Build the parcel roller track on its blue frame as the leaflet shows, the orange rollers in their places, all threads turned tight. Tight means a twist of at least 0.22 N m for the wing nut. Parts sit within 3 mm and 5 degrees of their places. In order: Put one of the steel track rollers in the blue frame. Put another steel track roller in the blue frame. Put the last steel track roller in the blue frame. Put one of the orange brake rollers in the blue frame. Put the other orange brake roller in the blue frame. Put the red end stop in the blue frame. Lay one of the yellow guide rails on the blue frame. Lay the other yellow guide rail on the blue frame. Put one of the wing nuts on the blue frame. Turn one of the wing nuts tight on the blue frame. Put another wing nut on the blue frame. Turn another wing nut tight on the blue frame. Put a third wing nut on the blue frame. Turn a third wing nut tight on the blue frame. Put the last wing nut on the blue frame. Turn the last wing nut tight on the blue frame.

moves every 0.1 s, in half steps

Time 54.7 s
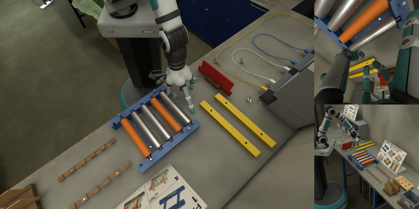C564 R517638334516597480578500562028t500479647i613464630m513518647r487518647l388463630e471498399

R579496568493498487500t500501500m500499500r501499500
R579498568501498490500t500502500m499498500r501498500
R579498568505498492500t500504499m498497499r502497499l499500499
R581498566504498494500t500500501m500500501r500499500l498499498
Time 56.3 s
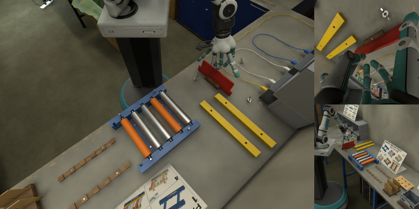C564 R567644374520595474578500563019t500483647i610465632m511514646r490514647l388464630e495505413

hold
hold
R498500498
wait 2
R496498500
hold
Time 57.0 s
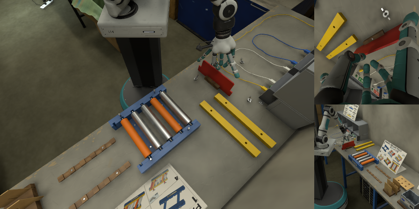C564 R567645374520595474578500563019t500483647i610465632m511514646r490514647l388464630e495505412

hold
R498514502
R500534502
R500546502
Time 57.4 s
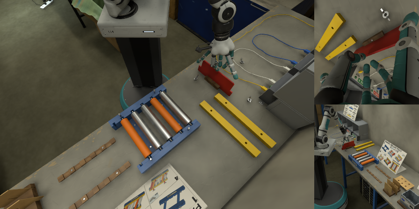C564 R567648374520595474578500563019t500483647i610465632m511514646r490514647l388464630e498507411

R498544500
R496538500
R498530502t500501500i503499497r501499500l499500499
R498518502t500505500m497497500r503496500
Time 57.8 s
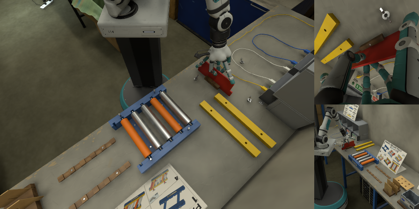C564 R567657374520595475578500562019t500483647i610465632m511514646r490514647l389464630e503511409

R498506500
Rt500505500m497497500r503495500l498499498
Rt500505500m497496500r504495500
Rt500505500m497496500r504495500
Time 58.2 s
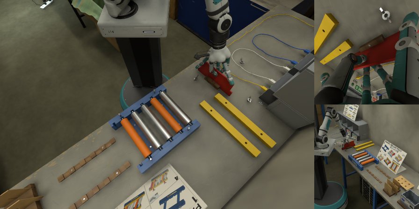C564 R567658374520595474578500562009t500489647i610465632m508511647r493510647l389464631e504512409

Rm497496500r504495500
Rt500500499m496495499r501499498
Rt500504498m498498498r503495497
Rt500508495i501499498m496496496r505493495l501500501
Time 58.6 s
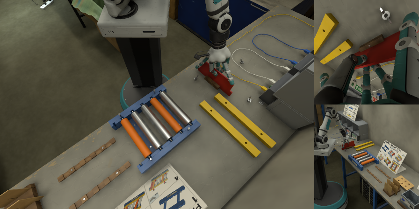C564 R567658374520595474578500563006t500489648i610465632m507508648r493508648l388464630e504512409

Rt500511494i498500502m495494495r507491494l504501504
Rt500511494i495501504m494493495r507491494l508503506
R498480502i495502504l507503506
R498456502i495502504l506502505
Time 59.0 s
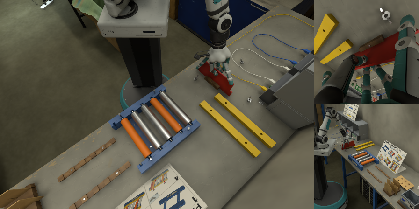C564 R567657374520595474578500563004t500491647i605466636m507509647r494508648l395466636e503511409

R492432497i494502504l506502504
R485416491i495502504r507490494l506502504
R470416478
R451426462i496501502l506502504
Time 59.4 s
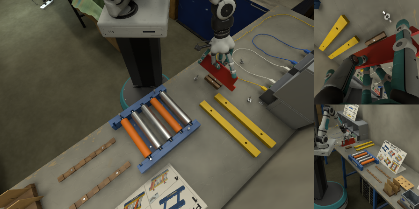C564 R564641371521594474578500563004t500491647i600468640m507509647r494508648l401468640e491502412

R434446447i500499500l506502504
R424464440i501500499
R418480438i499501501
R418490436i499501501r507490493l501500500
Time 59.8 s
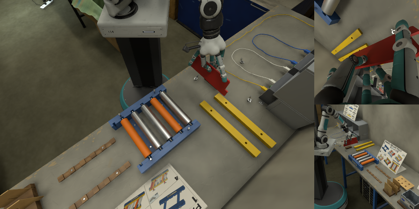C564 R548632359521594475578500563004t500491647i599468641m507508647r494508648l406470644e478497411

R416496436
R416498436t500510495i501499499
R416498436l502501501
R416498436
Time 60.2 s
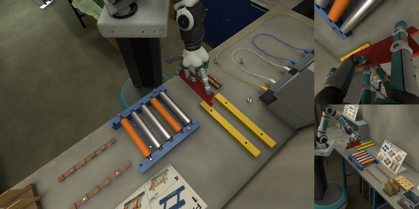C564 R530632344521595475578499563004t500491647i597468642m507508647r494508648l407470644e471495408

R416496436
R416496436
R416496436
R416498436
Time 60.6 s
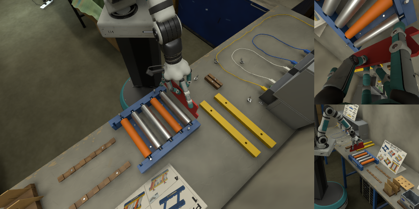C564 R513632330521595475578499563004t500491648i596469643m507508647r494508648l409471645e465495403

R416498436
R416498438
R416498438
R416498438
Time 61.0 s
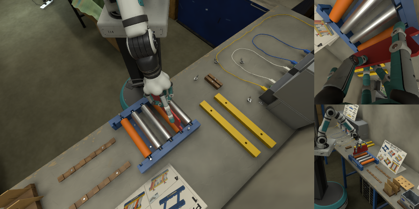C564 R495632316521594475578499563004t500491648i596469643m507508647r494508648l409471645e460497396

R416498438
R416496436
R416498438
R416498438
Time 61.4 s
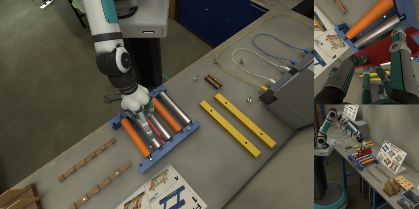C564 R477632301521595475578499563004t500491648i596469643m507508647r494508648l409471645e454500388

R416498438m494494496l502500500
R418500438
R424510442
R432520449
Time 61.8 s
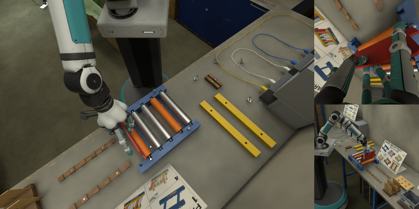C564 R459634288521595475578499563004t500491648i596469643m507509647r494508648l411471645e448506379

R454530469
R481536489
R496526502
hold
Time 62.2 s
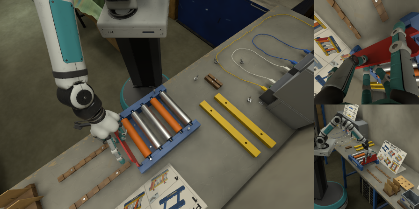C564 R454641283521595475578500563004t500491648i596469643m507509647r494508648l411471645e445511373

hold
R500496502
hold
hold
